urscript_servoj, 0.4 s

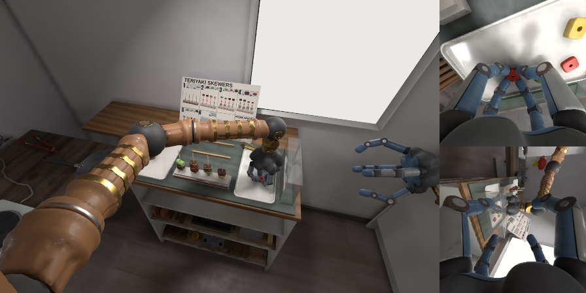R joints 87 50 -67 99 122 -95 -22, 561 -392 260, 12 94 -33, 73 14 67, 112, tips 0 -66 179, 66 0 179, 0 66 178, -66 0 178. L joints 9 74 -93 81 75 -84 -87, 673 -113 32, 0 0 -100, 94 34 0, 25, tips 0 23 178, 22 0 178, 0 -22 178, -22 0 179. Torso joints 352. Base. Head 7 45. Camera 118 6 760, 70 9 -71, 12 -99 0
servoj([1.5180, 0.8791, -1.1763, 1.7358, 2.1273, -1.6538, -0.3869]) # right
rq_move(109) # right
set_thumb([0.000, -0.066, 0.179]) # right
set_index([0.066, 0.000, 0.179]) # right
set_middle([0.000, 0.066, 0.178]) # right
set_ring([-0.066, 0.000, 0.178]) # right
servoj([0.1638, 1.2967, -1.6270, 1.4219, 1.3012, -1.4737, -1.5201]) # left
rq_move(222) # left
set_thumb([0.000, 0.023, 0.178]) # left
set_index([0.022, 0.000, 0.178]) # left
set_middle([0.000, -0.022, 0.178]) # left
set_ring([-0.022, 0.000, 0.179]) # left
set_torso([0.352])
set_base([0.000, 0.000, 0.0000])
set_head([0.1214, 0.7788])

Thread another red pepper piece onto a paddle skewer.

servoj([1.5186, 0.8790, -1.1763, 1.7372, 2.1273, -1.6536, -0.3862]) # right
set_thumb([0.000, -0.065, 0.179]) # right
set_index([0.066, 0.000, 0.178]) # right
servoj([0.1861, 1.3362, -1.6125, 1.4685, 1.3350, -1.5042, -1.5038]) # left
rq_move(242) # left
set_thumb([0.000, 0.019, 0.176]) # left
set_index([0.017, 0.000, 0.176]) # left
set_middle([0.000, -0.017, 0.176]) # left
set_ring([-0.017, 0.000, 0.177]) # left
set_base([0.000, 0.000, -0.0003])
